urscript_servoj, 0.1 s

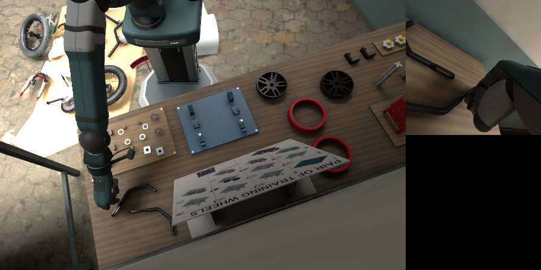R joints 4 44 85 7 1, 763 -31 28, 13 0 -99, 99 -7 13, 0, tips 21 44 81, 17 48 125, 6 44 74. Torso joints 530. Base. Camera 820 313 825, -34 -9 -94, -5 100 -7
servoj([0.0660, 0.7655, 1.4806, 0.1149, 0.0118])
rq_move(255)
set_thumb([0.021, 0.044, 0.081])
set_index([0.017, 0.048, 0.125])
set_middle([0.006, 0.044, 0.074])
set_torso([0.530])
set_base([0.000, 0.000, 0.0000])

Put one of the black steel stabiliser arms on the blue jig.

servoj([0.0568, 0.6829, 1.5643, 0.1438, 0.1142])
set_thumb([0.022, 0.044, 0.081])
set_index([0.017, 0.049, 0.125])
set_middle([0.006, 0.043, 0.075])
